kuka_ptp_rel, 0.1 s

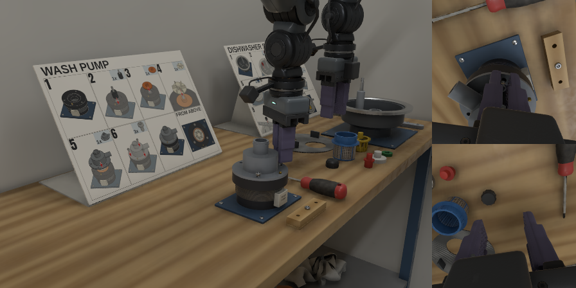R joints 107 42 -124 122 -64 -1 -8, 390 -213 150, 0 0 -100, 10 99 0, 46. L joints 96 5 -118 100 -61 1 64, 397 -5 96, 0 0 -100, -87 50 0, 10. Torso joints 586. Base. Camera -4 689 374, 61 -73 -31, -77 -64 0

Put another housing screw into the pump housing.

L: PTP_REL {A1 -0.05, A2 -0.06, A3 -0.03, A4 -0.21, A5 0.04, A6 0.04, A7 -0.12}
L: GRIP(0.2)
